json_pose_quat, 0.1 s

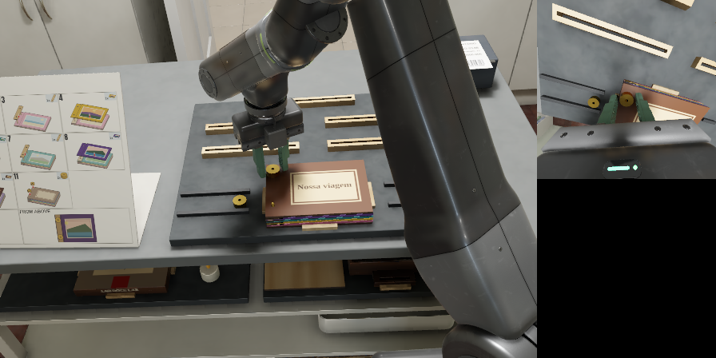R 505 253 950, 0 0 -100, 35 -94 0, 32. Base. Camera -198 222 1586, 72 4 -69, -2 -100 -8
{"arm": {"position": [0.505, 0.253, 0.950], "rotation": [0.000, 0.984, 0.176, 0.001], "gripper": 0.032}, "base": [0.000, 0.000, 0.000]}

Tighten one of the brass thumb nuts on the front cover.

{"arm": {"position": [0.504, 0.252, 0.950], "rotation": [0.001, 0.980, 0.200, 0.001], "gripper": 0.000}}
